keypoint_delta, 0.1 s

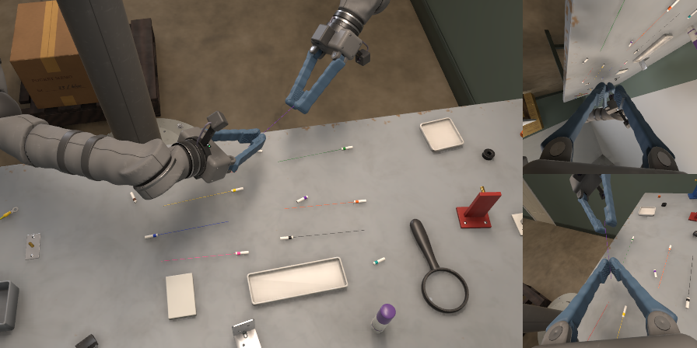R -10 821 578, 66 48 58, 66 0 -75, 0. L 74 800 651, -52 50 -69, 47 -51 -72, 18. Camera 926, 0 85 52, 100 0 0

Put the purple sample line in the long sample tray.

R499499496503502495503501494 L532471526499500500499500500
